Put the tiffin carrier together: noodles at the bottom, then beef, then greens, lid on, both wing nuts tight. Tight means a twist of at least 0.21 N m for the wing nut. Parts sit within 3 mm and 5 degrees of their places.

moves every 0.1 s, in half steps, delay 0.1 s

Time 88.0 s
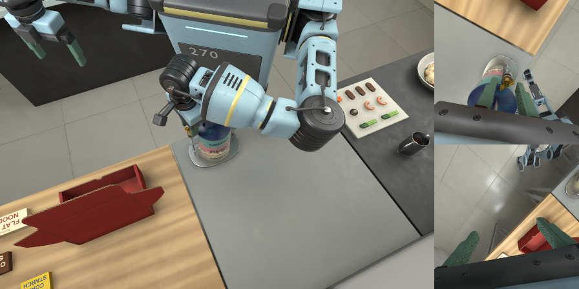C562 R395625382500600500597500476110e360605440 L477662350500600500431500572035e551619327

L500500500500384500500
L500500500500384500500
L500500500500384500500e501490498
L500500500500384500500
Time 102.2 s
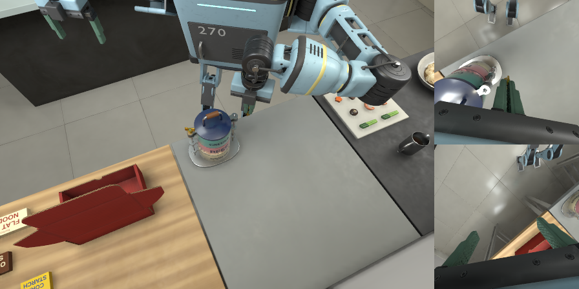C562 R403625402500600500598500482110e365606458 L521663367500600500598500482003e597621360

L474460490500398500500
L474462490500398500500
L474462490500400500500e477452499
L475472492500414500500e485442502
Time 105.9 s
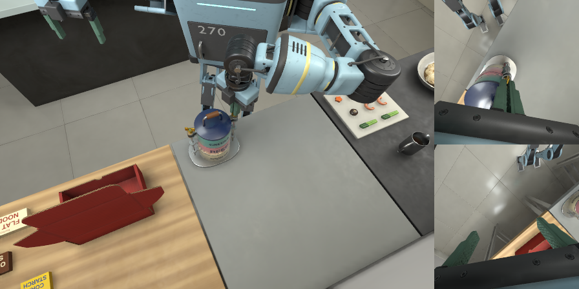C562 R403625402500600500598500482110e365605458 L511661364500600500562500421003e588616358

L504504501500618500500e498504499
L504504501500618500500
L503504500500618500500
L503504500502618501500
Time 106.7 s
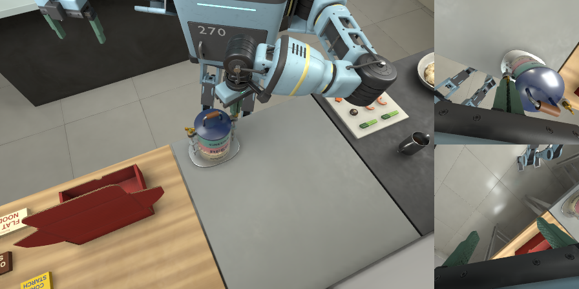C562 R403625402500600499598500482110e365605458 L511661364500600500412500453003e587619358

L504504498502620501500
L503504500500618500500e500504500
L503504500500618500500
L503504500500618500500
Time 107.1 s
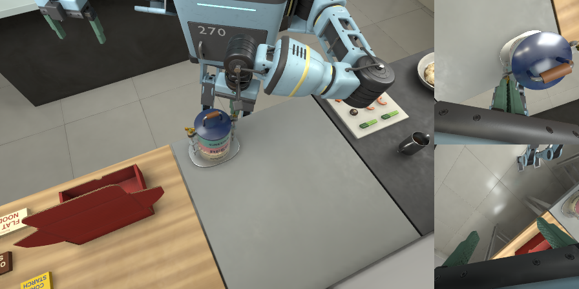C562 R403625402500600500598500482110e365605458 L511661364500600500408500538003e587621358

L503502500500618500500
L501502498502618501500e500502500
L501502498502610501500
L503502500500570500500
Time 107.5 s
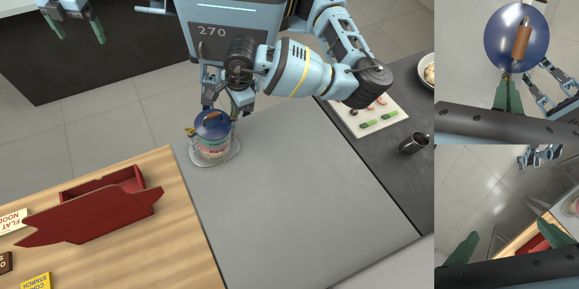C562 R403625402500600500598500482110e365605458 L511661364500600501470499595003e587622358

L503502500500526500500
hold
hold
L503502500500500500532
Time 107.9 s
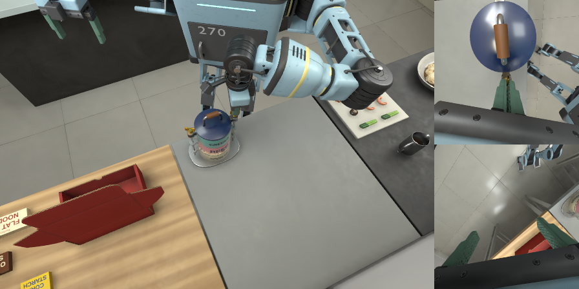C562 R403625402500600500598500482110e365606458 L511661364500600500490500599003e587622358

hold
hold
hold
L498500499500492500500
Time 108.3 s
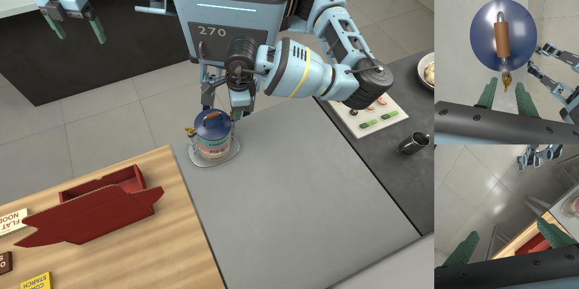C562 R403625402500600500598500482110e365606458 L511661364500600500490500600035e587622358

L497500500500452500500e504472501
L499502502500408500500e504464501
L500500500500388500500
L500502500501384498500
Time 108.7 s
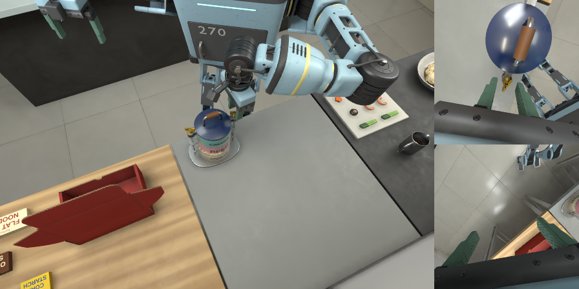C562 R403625402500600500598500482110e365605458 L511661364500600500447500585035e588618358

L500498500500382497500e500488500
L500500500500384497500
L500500500498384499500
L500500500500382500500
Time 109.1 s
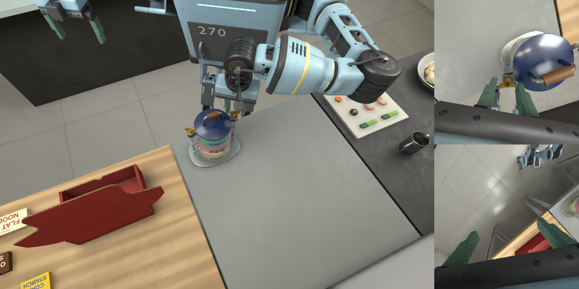C562 R403625402500600500598500482110e365606458 L511661364501600501401501514035e588616358

L500500500500384500500e502488501
L500500500498384499500
L500500500500384497500
L500500500501384498500
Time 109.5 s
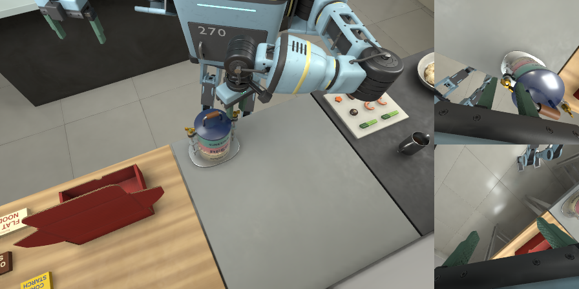C562 R403625402500600500598500482110e365606458 L511661364500600500426500433035e588614358

L500500500500384500500e502488501
L500500500498384499500
L500500500500384497500
L499500502501384498500e502488501
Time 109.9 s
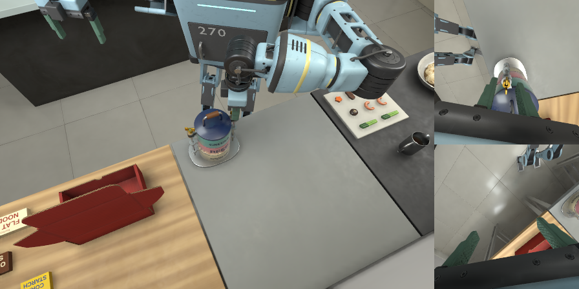C562 R403625402500600500598500482110e365606458 L511661364500600500503500400035e588612358

L500500500500384500500
L501500498498382499500
L500500500498382499500
L499500502500384500500e500486503
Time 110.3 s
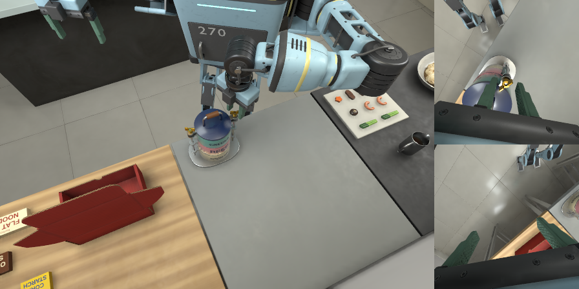C562 R403625402500600500598500482110e365606458 L511661364500600500579500439035e588610358

L500500500501384498500
L500500500501384498500
L500502500498384499500
L500500500498384499500e500482503
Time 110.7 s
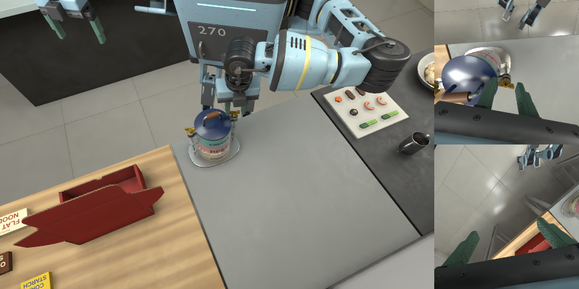C562 R403625402500600500598500482110e365605458 L511661364500600501598500521035e588608359

L500500500500384500500
L500498500500392500465
L502500501501432498500
hold
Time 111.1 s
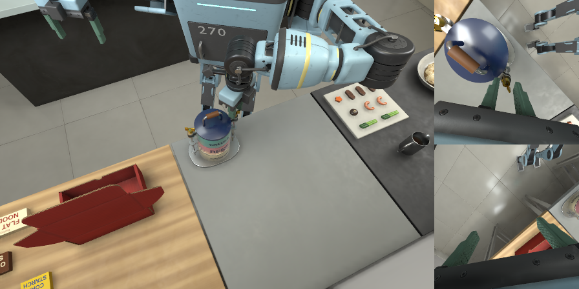C562 R403625402500600500598500482110e365605458 L511661364500600500553500585020e589605359

hold
hold
L502500501500500500500
L502500501500508500500
L502500501500550500500e500500500
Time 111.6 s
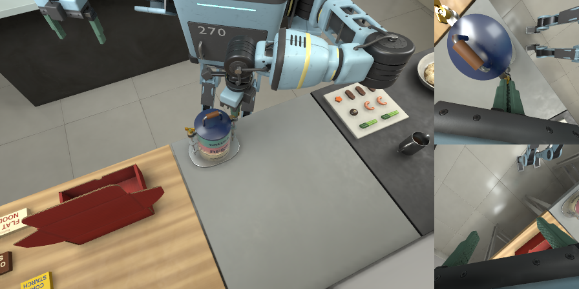C562 R403625402500600500598500482110e365605458 L511661364500600501549499587003e589605359

L502500501500594500500
L502500501502614501500
L502500501502618501500
L502500501502618501500e501508498
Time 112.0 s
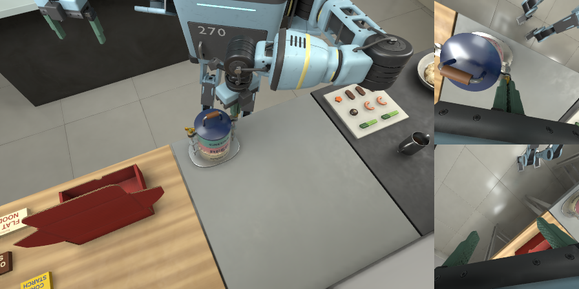C562 R403625402500600500598500482110e365605458 L511661364500600500588500548003e589606359

L502500501502618501500
L503500503502618501500
L503500503500620500500
L503500503500620500500e498510499
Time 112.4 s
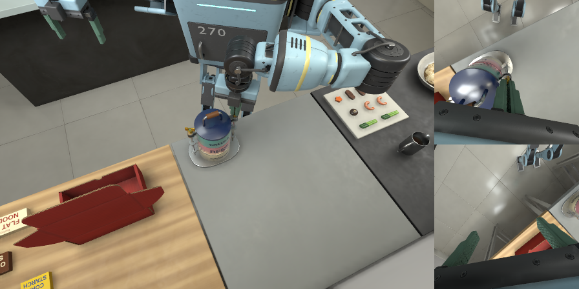C562 R403625402500600500598500482110e365606458 L511661364500600500593500464003e589609359

L503500503500618500500
L503500503500618500500
L504500501502618501500e503508500
L504500501502620501500
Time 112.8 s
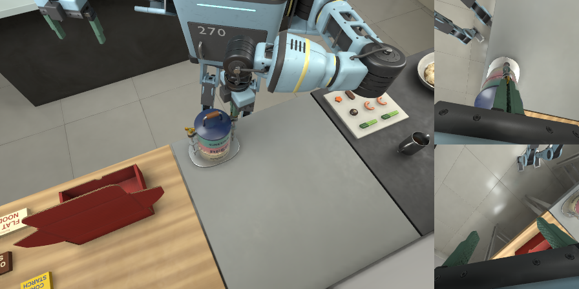C562 R403625402500600500598500482110e365605458 L511661364500600500532500405003e588612358

L504500501502620501500
L503500500500620500500
L503500500500618503500e503508500
L503500500500618503500
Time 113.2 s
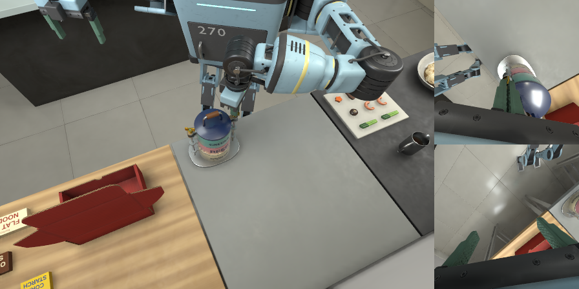C562 R403625402500600500598500482110e365605458 L511661364501600500447501415003e588614358

L503500500502620501500
L503500500500618500500e500506500
L503500500500618500500
L501500498502618501500
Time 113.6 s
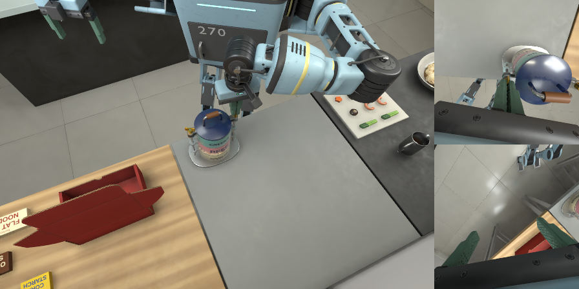C562 R403625402500600500598500482110e365605458 L511661364500600500401500486003e588615358

L501500498502618501500
L501500498502616501500e501504498
L501500498502616501500
L501500498500618500500
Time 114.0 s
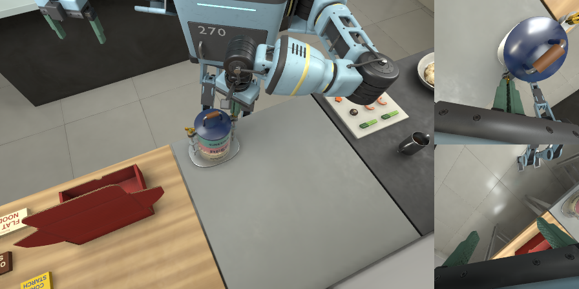C562 R403625402500600500598500482110e365606458 L511661364500600501426500567003e588617358

L501500498499610502500e502504501
L500500500500568503500
L500500500502524501500
hold
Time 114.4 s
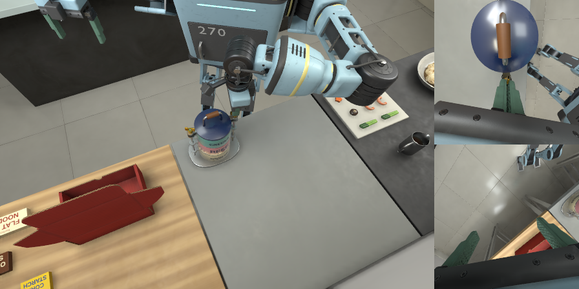C562 R403625402500600499598500482110e365605458 L511661364501600500489500599003e587618358

hold
L500500500500500500532
hold
hold
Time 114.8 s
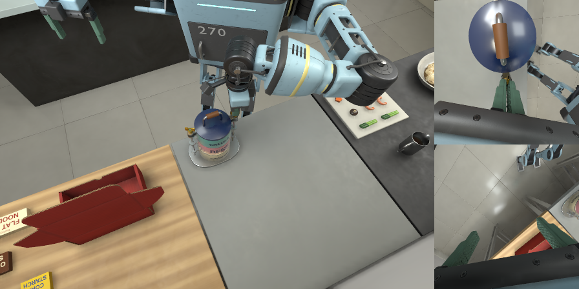C562 R403625402500600500598500482110e365605458 L511661364501600501491499600011e587618358

hold
L500500500500490500500
L500500500500450500500
L500500500500408500500
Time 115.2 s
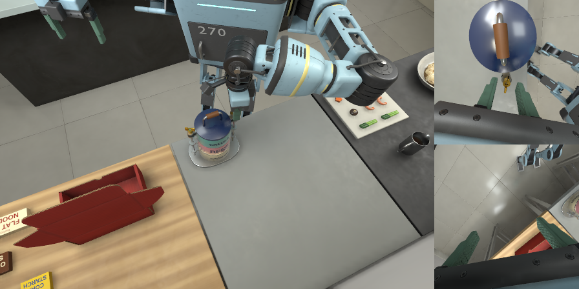C562 R403625402500600500598500482110e365605458 L511661364501600501488499599035e587618358

L500500500498388499500
L500500500498384499500e500488500
L500500500500384500500
L500500500501384498500
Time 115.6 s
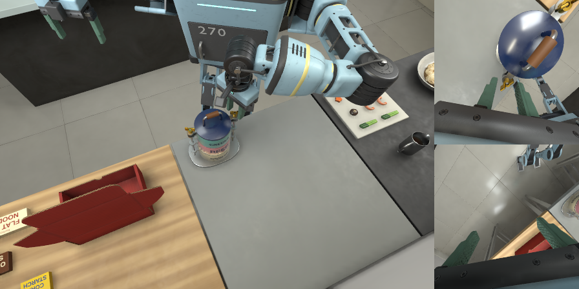C562 R403625402500600500598500482110e365606458 L511661364500600500423500564035e588617358

L500498500501384498500e500490500
L500500500500384497500
L500500500498384499500
L500500500498384499500e502488501
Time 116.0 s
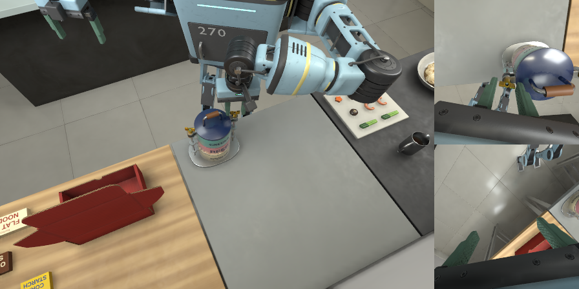C562 R403625402500600500598500482110e365606458 L511661364500600501402500482035e588616358

L500500500498384499500
L500500500501384498500
L500500500501384498500
L500500500498384499500e502486501
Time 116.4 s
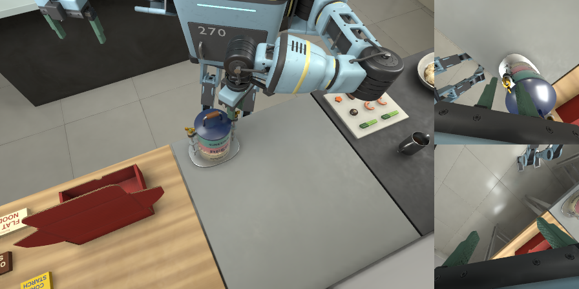C562 R403625402500600500598500482110e365606458 L511661364500600501450501413035e588614358

L500500500498384499500
L500500500500384500500
L502500501501384498500
L502500501501384498500e500486503
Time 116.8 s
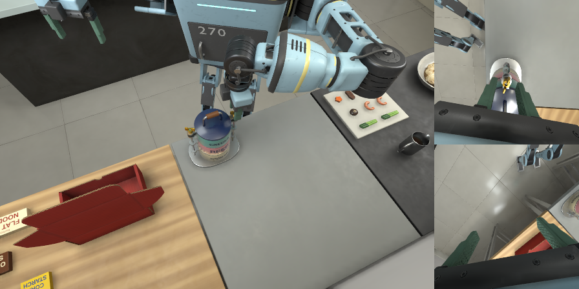C562 R403625402500600500598500482110e365606458 L511661364500600500535500406035e588612358

L500500500498382499500
L498500499498382499500
L499502502500384500500e502488501
L500500500500386500500
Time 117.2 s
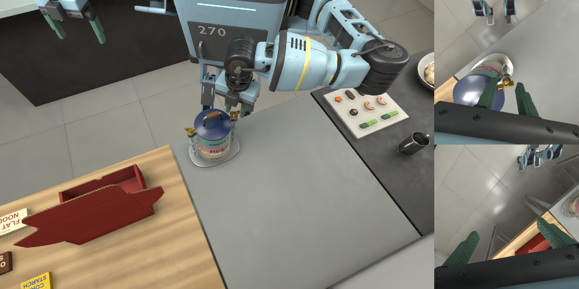C562 R403625402500600500598500482110e365605458 L511661364501600500594500467035e588609359

L500498500501384498500
L500500500501384498500
L500500500498384499500e500482503
L500500500498392499465
